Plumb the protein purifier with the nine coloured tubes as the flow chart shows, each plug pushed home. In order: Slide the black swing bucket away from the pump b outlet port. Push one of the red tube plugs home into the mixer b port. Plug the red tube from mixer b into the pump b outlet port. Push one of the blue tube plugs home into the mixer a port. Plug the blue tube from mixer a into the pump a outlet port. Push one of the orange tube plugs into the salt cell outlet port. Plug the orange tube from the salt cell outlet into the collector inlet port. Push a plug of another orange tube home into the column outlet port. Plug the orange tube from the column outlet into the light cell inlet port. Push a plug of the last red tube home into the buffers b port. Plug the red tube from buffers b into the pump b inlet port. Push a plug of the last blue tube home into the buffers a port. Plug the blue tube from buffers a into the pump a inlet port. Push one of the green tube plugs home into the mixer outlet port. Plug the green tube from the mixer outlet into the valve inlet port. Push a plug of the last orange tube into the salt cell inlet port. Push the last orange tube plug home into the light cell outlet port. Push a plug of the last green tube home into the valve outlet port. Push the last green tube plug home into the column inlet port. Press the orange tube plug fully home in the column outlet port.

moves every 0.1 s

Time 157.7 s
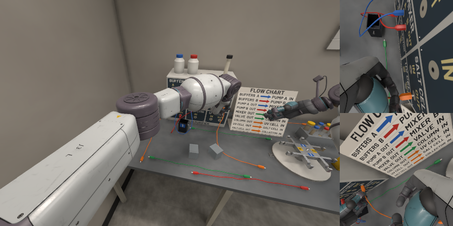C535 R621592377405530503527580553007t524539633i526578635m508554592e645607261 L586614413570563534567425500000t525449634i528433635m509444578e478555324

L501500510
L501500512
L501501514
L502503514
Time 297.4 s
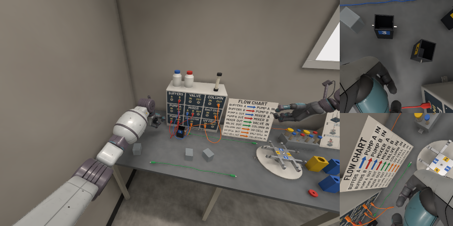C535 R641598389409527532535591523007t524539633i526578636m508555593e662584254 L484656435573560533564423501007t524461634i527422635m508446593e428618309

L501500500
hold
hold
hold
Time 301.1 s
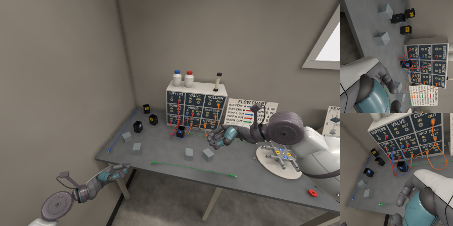C535 R540602338418555482509543590009t524538633i526579636m508555593e656603245 L454635328596482519503437423007t524461634i527422635m508446593e378639185

hold
hold
B503499505
B512495520
B523490537
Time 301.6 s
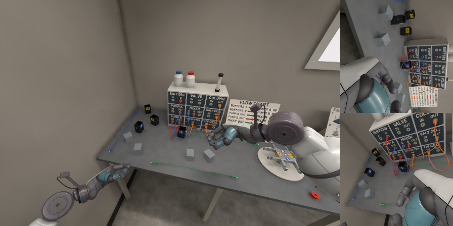C535 R540601338418555482509542590009t524538633i526579636m508555593e657603247 L454635329596481519503437422007t524461634i527422635m508446593e378639186

B530487549
B530488549
B523491538
B511495518
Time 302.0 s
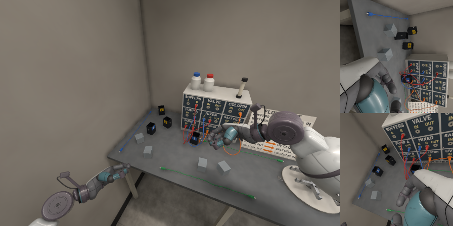C535 R540602337418555482509544590009t524538633i526579636m508555593e655603243 L453636327596482519504436423007t524461634i527422635m508446593e376638182

hold
hold
hold
hold
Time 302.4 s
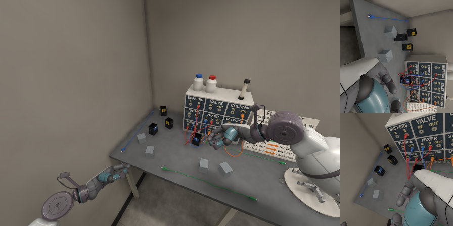C535 R540602338418555482509543590009t524538633i526579636m508555593e656603246 L454635329596481519503437422007t524461634i527422635m508446593e378639186

hold
hold
hold
hold
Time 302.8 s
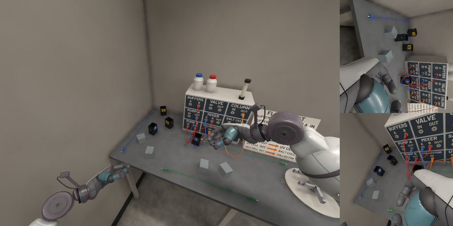C535 R540602338418555482509543590009t524538633i526579636m508555593e656603245 L454635328596482519503437423007t524461634i527422635m508446593e378639185

hold
hold
R489505507501498499500i500499500
R477509512503495498500
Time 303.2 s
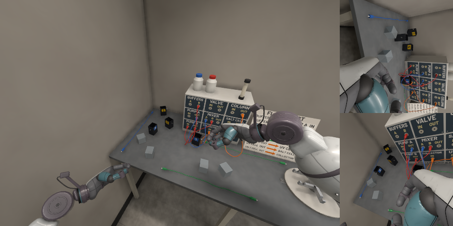C535 R540602338419555482509543590009t524538633i526579636m508555593e655604247 L454635328596482519503437423007t524461634i527422635m508446593e378639185

R466515517504492498500
R460519521505490497500
R456521524506490497500
R456521524506490497500
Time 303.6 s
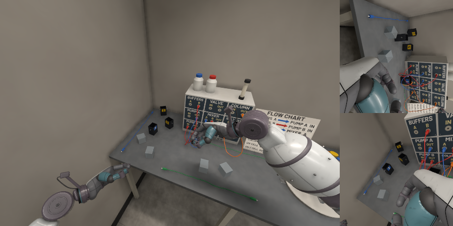C535 R523610347424560475497536593008t524538633i526578636m508555593e642615263 L454635328596481519503437423007t524461634i527422635m508446593e378639185

R456521522506490497500
R456521522506490497500
R456521522507491497500
R456521523507491496500
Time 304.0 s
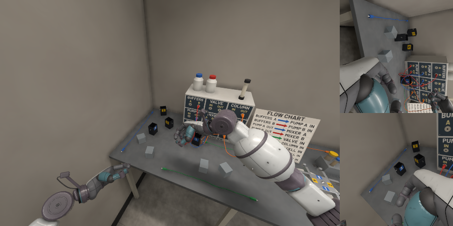C535 R507618355430564469485529595008t524538633i526578636m508555593e626623278 L454635328596481519503437423007t524461634i527422635m508446593e378639185

R457521523506490496500
R457521523506490497500
R457522523506491497500
R457522522507491497500
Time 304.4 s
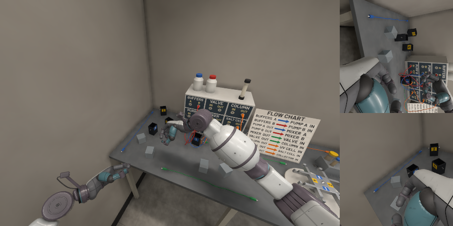C535 R486628366439571465471521593008t524538633i526578636m508555593e609627291 L454635328596482519503437423007t524461634i527422635m508446593e378639185

R457521522507490497500
R457521523506490497500
R457521523506491497500
R457522523507491497500
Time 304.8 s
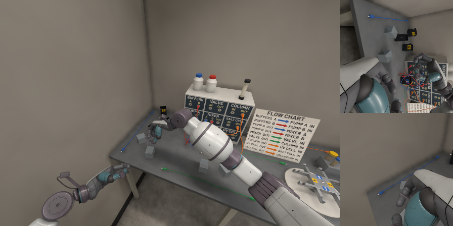C535 R468637376448577462457515589008t524538633i526578636m508555593e591627302 L454635328596482519503437423007t524461634i527422635m508446593e378639185

R457522522507491497500
R457521522506491497500
R457521523506491498500
R457522523507490498500
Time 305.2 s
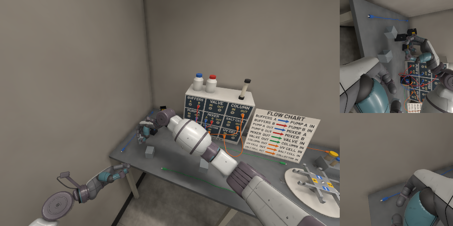C535 R449646385457582462445510583008t524538633i526578636m508555593e572624312 L454635328596482519503437423007t524461634i527422635m508446593e378639185

R458523523507490497500
R458522522507491497500
R459524521507491497500
R461528520506491497500
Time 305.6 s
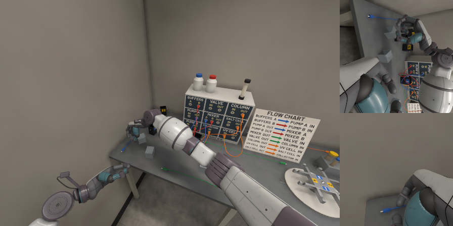C535 R431656394467587464433505574008t524538633i526578636m508555593e550618318 L454635328596482519503437423007t524461634i527422635m508446593e378639185

R467533517506492497500
R474536513505493498500e461484506
R486535508504496499500e476487505
R495529506e488491503
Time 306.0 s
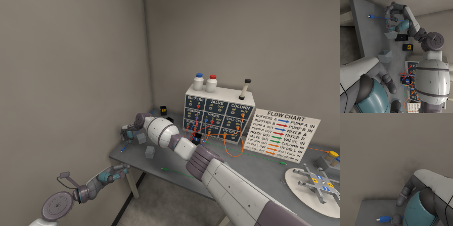C535 R420669400474590466426504567008t524538633i526578636m508555593e533611321 L454635328596481519503437423007t524461634i527422635m508446593e378639185

R499524503e494495502
R499518502e496496502
R499510501e499498502
Re501499501
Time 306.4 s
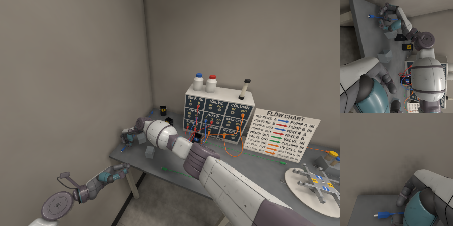C535 R418678401474591467426503567008t524538633i526578636m508555593e530609322 L454635328596482519503437423007t524461634i527422635m508446593e378639185

hold
hold
R495505496e498499500
R491512492e496498500
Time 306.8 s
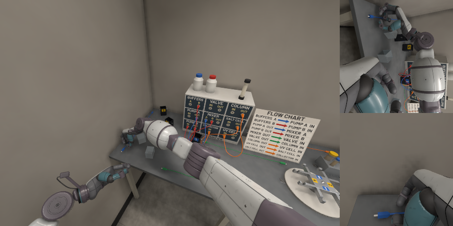C535 R418679400473591467426502567008t524538633i526578636m508555593e530608323 L454635328596482519503437423007t524461634i527422635m508446593e377639185

R493514493e495499500
R498513498e496499500
R501510500e497498500
R501507501e498498501
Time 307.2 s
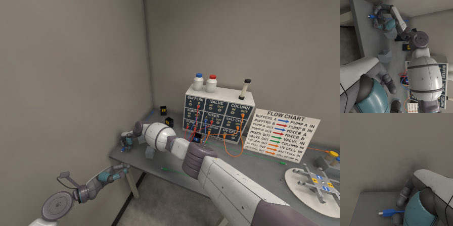C535 R416684399473591467426502567008t524538633i526578635m508555593e528607323 L454635328596482519503437423007t524461634i527422635m508446593e378639185

Re499499500
Ri500501500
Rt499503500i500497500
Rt499504500i500496500
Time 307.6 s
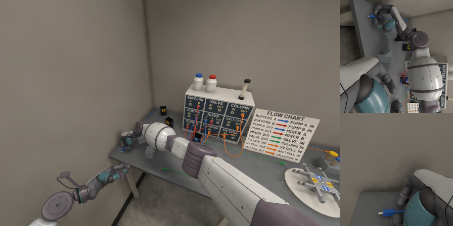C535 R416684399473591467426502567008t525538633i527577635m508555593e528607323 L454635328596482519503437423007t524461634i527422635m508446593e378639185

Ri500496501
Rt499503501i500496501
Rt499503501i500496501
Rt500503500i501495500
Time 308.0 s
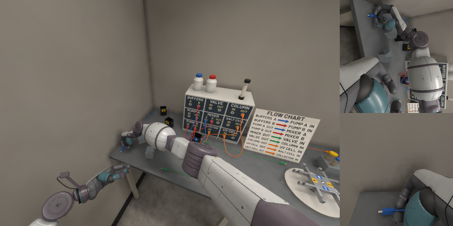C535 R416684399473591467426502567000t524542633i527572635m508555593e528607323 L454635328596482519503437423007t524461634i527422635m508446593e378639185

Rt500503500i501495500
Rt500503500i501495500
Rt499503501i500496501
Rt499503500i500496500
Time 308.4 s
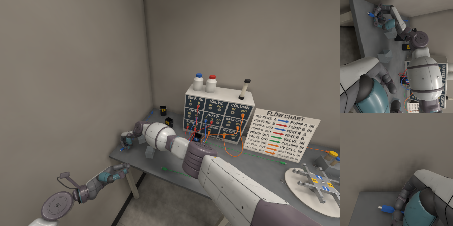C535 R416684399473591467426502567000t525545633i528567636m508555593e528607323 L454635328596482519503437423007t524461634i527422635m508446593e378639185

Rt499503501i500496500
Rt499504500i500495499
Rt500504499i501496498m500500499
Rt501513493i503487492m500500496
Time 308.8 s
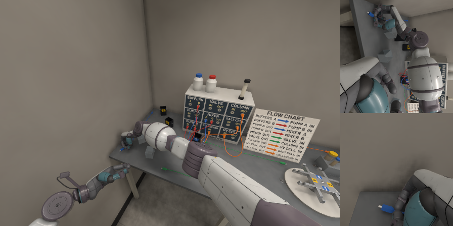C535 R416684399473591467426502567000t525546633i528565636m508555592e528607323 L454635328596482519503437423007t524461634i527422635m508446593e377639185

Rt503522487i505480485
Rt503524486i505478484m500500496
R501501500m500500496
R501497500m500500496
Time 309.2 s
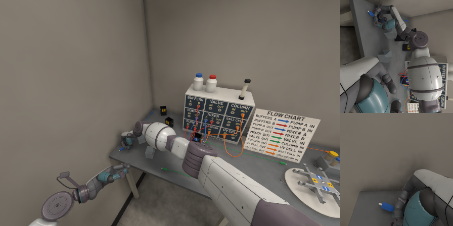C535 R416684399473591467426503567000t526548632i528563634m509555587e528607323 L454635328596482519503437423007t524461634i527422635m508446593e378639185

R500490500m500500496e509492506
R500482500t502522487i504480486m500500496e513485511
R501477501t502518490i504483489m500500496e514483511
R500476500500500500500t501518490m500500496e513487509
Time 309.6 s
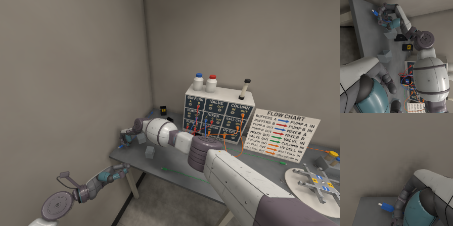C535 R416676399473591467426502567000t526548633i528563635m509555582e533602327 L454635328596482519503437423007t524461634i527422635m508446593e377639185

R499480499t501514493i503486492m500500496e510491506
R499490499t500511494i502489494m500500497
Rt500512494m500501498
Ri502489493
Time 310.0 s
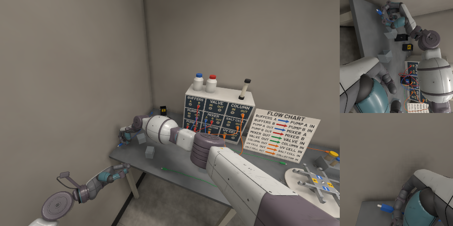C535 R416673398474591467426503567000t526547634i529564636m509555578e535600328 L454635328596482519503437423007t524461634i527422635m508446593e378639185

hold
hold
hold
hold
R501486500499503502500
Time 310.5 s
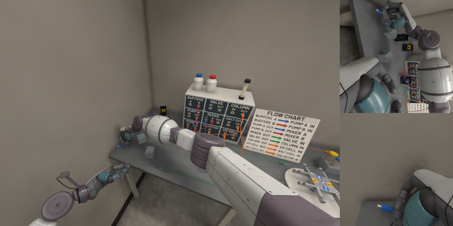C535 R416672399474591467426503567000t526547634i529564636m509556578e535600328 L454635328596482519503437423007t524461634i527422635m508446593e378639185

R501472501499506505500
R503465502498509509500t500514493i501487492
R504469501497511512500
R505469503496513514500t501516491i502485490e534504500
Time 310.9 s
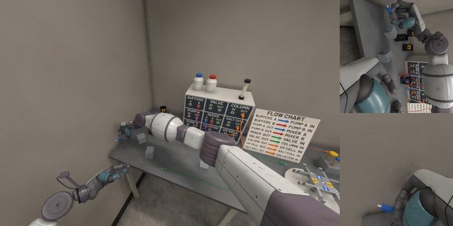C535 R416659399460586469435497576000t526547634i529564636m509556578e547599330 L454635328596482519503437423007t524461634i527422635m508446593e378639185

R504466503496513515500t501519489i503483488
R503464504496513515500t502521487i504481486
R503465503495512514500t503523485i505479484
R503463503495512515500t503525483i505477482
